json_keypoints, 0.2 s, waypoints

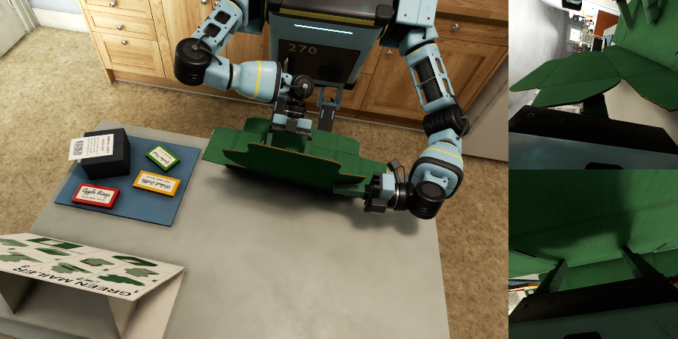R 467 -42 908, 70 -1 -72, 2 100 0, 99. L 615 101 1004, 1 -100 -8, 0 8 -100, 0. Base. Camera 1117 -37 1714, -58 -9 -81, -20 98 3
{"right": {"points": [384.0, -40.8, 994.4, 466.3, -102.0, 908.3, 468.6, 17.2, 908.2]}, "left": {"points": [614.1, 220.9, 1012.8, 615.1, 102.0, 993.7, 615.1, 100.5, 1013.6]}, "base": [0.0, 0.0, 0.000]}

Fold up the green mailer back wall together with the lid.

{"right": {"points": [387.3, -40.9, 987.6, 468.8, -103.1, 901.1, 471.4, 16.5, 900.3]}, "left": {"points": [572.8, 222.1, 1024.7, 571.5, 102.8, 1008.5, 571.6, 101.7, 1028.5]}, "base": [0.0, -0.1, 0.000]}
